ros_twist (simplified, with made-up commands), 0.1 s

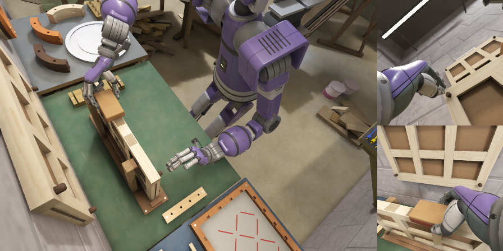R 543 45 319, -8 53 -84, 99 14 0, 55, tips 15 13 124, 23 83 125, 7 83 125, -10 43 56. L 422 334 280, 98 17 -2, -2 -1 -100, 0, tips 16 -44 124, 24 -54 125, 6 -50 125, -10 -41 60. Base. Camera 558 517 927, -33 -40 -85, -89 42 15

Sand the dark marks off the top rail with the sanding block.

right_twist: {linear: {x: 0.023, y: -0.139, z: 0.000}, angular: {x: 0.00, y: 0.00, z: 0.00}}
right_gripper: {position: 0.040}
right_thumb: {thumb_x: 0.000, thumb_y: 0.000, thumb_z: 0.000}
right_index: {index_x: 0.000, index_y: 0.000, index_z: 0.000}
right_middle: {middle_x: 0.000, middle_y: 0.000, middle_z: 0.000}
right_ring: {ring_x: 0.000, ring_y: 0.000, ring_z: 0.000}
left_twist: {linear: {x: 0.000, y: 0.000, z: 0.000}, angular: {x: 0.00, y: 0.00, z: 0.00}}
left_gripper: {position: 0.001}
left_thumb: {thumb_x: 0.000, thumb_y: 0.000, thumb_z: 0.000}
left_index: {index_x: 0.000, index_y: 0.000, index_z: 0.000}
left_middle: {middle_x: 0.000, middle_y: 0.000, middle_z: 0.000}
left_ring: {ring_x: 0.000, ring_y: 0.000, ring_z: 0.000}
cmd_vel: {linear: {x: 0.000, y: 0.000}, angular: {z: 0.00}}
